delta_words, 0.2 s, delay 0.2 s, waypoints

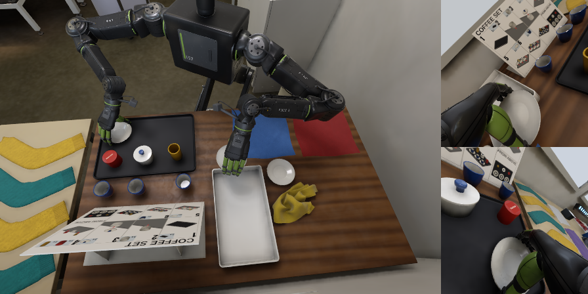R -448 782 457, -1 100 -2, -49 -3 -87, 96, tips 16 -16 121, 22 108 122, 4 102 125, -13 102 122, -28 101 104. L 45 697 297, -1 100 -2, 33 2 94, 96, tips 16 18 120, 21 -106 123, 4 -100 126, -13 -98 122, -28 -106 101. Base. Camera 802, 1 90 44, 100 -1 0

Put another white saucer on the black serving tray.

R down 2 tipaway 0 close 4t498505501i500498501m500494501r501498501l500500500 L right 1 down 1 ccw 1 close 3t496491501i500508502m500508500r501502500l500500500 B500500500
